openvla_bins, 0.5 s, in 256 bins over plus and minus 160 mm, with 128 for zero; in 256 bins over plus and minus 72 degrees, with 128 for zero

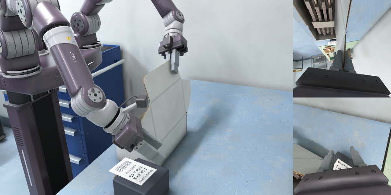R 27 140 719, 73 60 33, 9 39 -91, 50. L 88 -95 955, -7 90 -43, 81 -20 -55, 9. Base. Camera 571, -5 -92 -40

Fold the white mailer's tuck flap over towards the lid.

128 128 128 128 128 128 135 115 136 140 106 147 89 22 128 128 128
